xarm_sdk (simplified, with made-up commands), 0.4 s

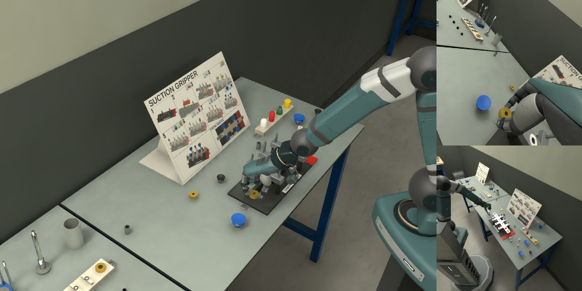R 440 -247 926, 1 0 -100, 81 -58 1, 12, tips 15 26 125, 16 62 126, 6 45 62. Base. Camera 898 680 1906, -27 -74 -62, -95 31 5
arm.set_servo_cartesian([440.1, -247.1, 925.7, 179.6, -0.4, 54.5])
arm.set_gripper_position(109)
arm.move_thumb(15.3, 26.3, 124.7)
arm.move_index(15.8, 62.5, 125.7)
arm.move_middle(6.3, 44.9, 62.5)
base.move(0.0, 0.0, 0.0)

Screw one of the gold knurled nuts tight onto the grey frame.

arm.set_servo_cartesian([375.6, -324.3, 946.1, 180.0, 0.1, 42.3])
arm.set_gripper_position(0)
arm.move_thumb(16.5, 40.0, 121.6)
arm.move_index(17.5, 50.5, 122.3)
arm.move_middle(6.2, 44.9, 62.3)
base.move(0.1, 0.0, 0.0)
